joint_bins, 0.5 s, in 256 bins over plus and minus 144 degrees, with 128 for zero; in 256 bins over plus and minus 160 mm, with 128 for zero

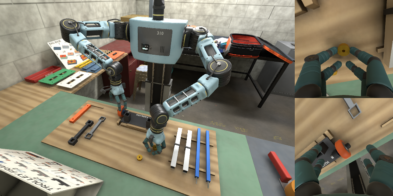R joints 100 43 -127 128 76 -62 -148, 335 -145 125, 0 -1 -100, -59 -81 1, 97, tips 19 -56 131, 19 57 131, -19 56 131, -19 -56 131. L joints 74 28 -107 78 -103 59 128, 514 134 38, 8 -3 -100, 31 95 -1, 23, tips 19 19 132, 19 -20 131, -19 -12 129, -19 12 129. Torso joints 810. Base. Camera 927 222 652, -78 -24 -58, -31 95 3

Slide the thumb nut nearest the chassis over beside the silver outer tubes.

128 128 128 128 128 128 128 221 128 128 128 128 128 128 128 128 128 128 128 128 127 128 128 125 129 127 124 18 128 127 128 128 130 126 128 130 127 128 127 127 128 128 128 128
